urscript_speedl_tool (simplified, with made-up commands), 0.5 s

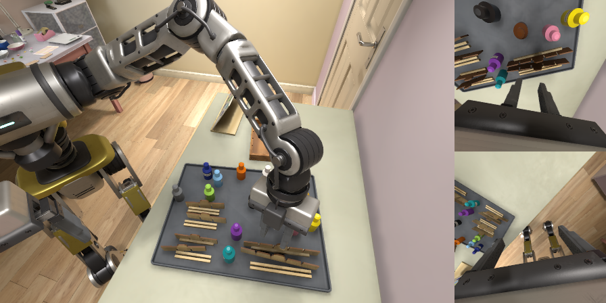R -268 293 69, 0 100 0, -79 0 -62, 110. L 80 439 149, -6 96 -26, 82 -10 -56, 34. Base. Camera 560, -3 75 66, 100 4 0

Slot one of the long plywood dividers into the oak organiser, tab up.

right: speedl(in_tool([0.000, 0.000, 0.000, 0.00, 0.00, 0.00]), a=5)
right: rq_move(0)
left: speedl(in_tool([0.014, 0.032, 0.075, 0.00, -0.04, -0.72]), a=5)
left: rq_move(177)
set_base([0.000, 0.000, 0.000])
